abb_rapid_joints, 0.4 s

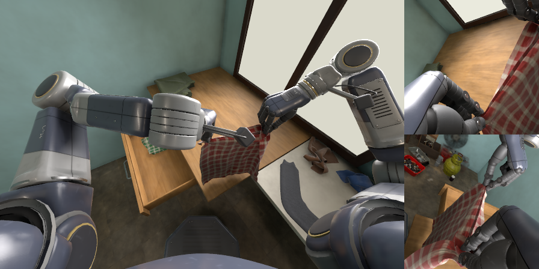R joints 59 79 -58 93 120 -104 -56, 394 -215 1071, -2 9 -100, -17 98 9, 0, tips 19 41 124, 22 54 127, 4 42 123, -13 47 121, -27 49 110. L joints 15 99 -69 123 66 -103 86, 359 -14 1073, 8 -2 -100, -96 28 -8, 0, tips 20 -41 124, 24 -53 127, 5 -39 120, -10 -43 56, -22 -42 51. Torso joints 553. Base. Head 0 52. Camera 108 -1 1407, 62 0 -79, 0 -100 0
T_ROB_R: MoveAbsJ [59.4,78.9,-57.6,92.7,119.8,-103.7,-56.2], vmax, fine, tool0;
T_ROB_R: g_MoveTo 0.0;
T_ROB_R: Set_thumb [18.9,40.6,124.0];
T_ROB_R: Set_index [21.6,53.7,126.6];
T_ROB_R: Set_middle [3.9,41.7,122.9];
T_ROB_R: Set_ring [-12.6,46.8,121.2];
T_ROB_R: Set_little [-27.4,49.0,109.6];
T_ROB_L: MoveAbsJ [14.8,99.0,-69.1,123.0,66.3,-102.8,85.7], vmax, fine, tool0;
T_ROB_L: g_MoveTo 0.0;
T_ROB_L: Set_thumb [20.4,-40.9,123.9];
T_ROB_L: Set_index [24.1,-53.4,126.6];
T_ROB_L: Set_middle [5.1,-39.2,120.0];
T_ROB_L: Set_ring [-10.5,-42.6,55.6];
T_ROB_L: Set_little [-22.0,-41.8,50.9];
Set_torso [553.1];
Set_base [0.0,0.0,0.0];
Set_head [0.1,51.9];

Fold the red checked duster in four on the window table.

T_ROB_R: MoveAbsJ [54.7,76.9,-61.5,85.8,114.4,-101.0,-62.2], vmax, fine, tool0;
T_ROB_R: Set_thumb [20.0,75.7,104.5];
T_ROB_R: Set_index [18.2,26.6,113.9];
T_ROB_R: Set_middle [5.4,36.5,119.6];
T_ROB_R: Set_ring [-12.6,46.6,121.1];
T_ROB_R: Set_little [-27.4,49.8,109.6];
T_ROB_L: MoveAbsJ [18.5,97.9,-78.8,119.9,60.2,-94.9,87.0], vmax, fine, tool0;
T_ROB_L: Set_thumb [20.5,-75.8,104.0];
T_ROB_L: Set_index [18.2,-31.1,116.3];
T_ROB_L: Set_middle [4.1,-32.7,115.3];
T_ROB_L: Set_ring [-10.7,-42.9,55.3];
T_ROB_L: Set_little [-21.5,-41.7,51.2];
